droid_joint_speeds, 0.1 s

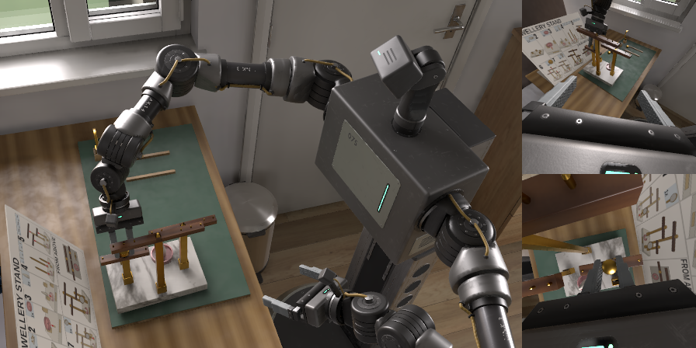R joints 99 28 -115 72 -50 27 -118, 656 -199 189, 8 42 -90, 98 -18 0, 25. L joints 88 67 -79 144 -34 -4 -89, 415 139 357, 33 -83 -46, -94 -30 -13, 110. Torso joints 798. Base. Camera 886 645 1503, -38 -53 -76, -87 49 9

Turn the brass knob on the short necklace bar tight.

[-0.10, 0.22, 0.33, 0.61, -0.10, -1.07, 1.48, 0.86, 0.01, -0.03, 0.00, 0.00, -0.02, -0.03, 0.03, 0.00, 0.000, 0.000, 0.000, 0.00]
